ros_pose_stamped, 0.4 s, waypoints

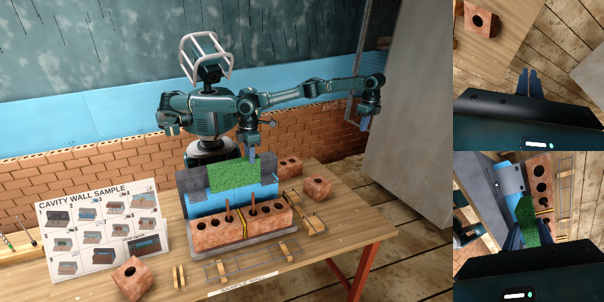R 496 49 1069, 0 1 -100, 100 0 0, 33. L 419 621 1045, -1 0 -100, -36 93 0, 5. Base. Camera 1222 -205 1555, -84 19 -51, 27 96 -7
right_pose: {position: {x: 0.4964, y: 0.0488, z: 1.0687}, orientation: {x: -0.709, y: -0.705, z: -0.003, w: 0.002}}
right_gripper: {position: 0.0330}
left_pose: {position: {x: 0.4193, y: 0.6213, z: 1.0450}, orientation: {x: 0.183, y: -0.983, z: 0.000, w: 0.003}}
left_gripper: {position: 0.0047}
base: {forward: 0.0000, left: 0.0000, turn_left: 0.000}

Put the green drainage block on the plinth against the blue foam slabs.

right_pose: {position: {x: 0.5021, y: 0.0498, z: 0.9492}, orientation: {x: -0.704, y: -0.709, z: 0.030, w: 0.026}}
right_gripper: {position: 0.0014}
left_pose: {position: {x: 0.4191, y: 0.6213, z: 1.0450}, orientation: {x: 0.183, y: -0.983, z: 0.000, w: 0.003}}
left_gripper: {position: 0.0074}
